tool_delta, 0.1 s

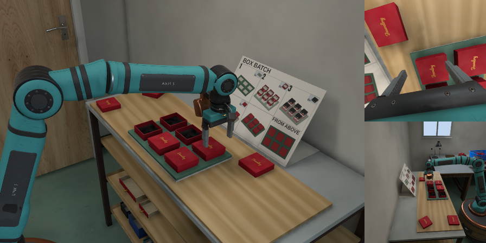R 125 684 1055, 0 100 0, -83 0 -56, 98. Camera 780, 0 50 86, 100 0 0

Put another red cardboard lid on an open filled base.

R555461494500500500500
